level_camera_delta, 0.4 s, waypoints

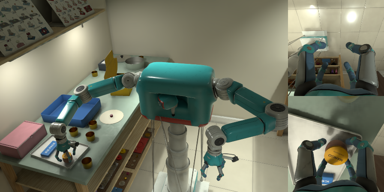R -543 1047 1081, 0 100 0, -82 0 -58, 67, tips 0 -40 123, 40 0 123, 0 40 123, -40 0 123. L 242 913 792, 0 100 1, 40 0 -91, 68, tips 0 41 123, 41 0 123, 0 -40 123, -40 0 123. Base. Camera 1084, -4 52 85, 100 8 0

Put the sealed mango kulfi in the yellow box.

R500503500499500500498t500502500i498500500m500498500r502500500 L500500500500500500501t500500500i501500500m500500500r500500500 B500500500
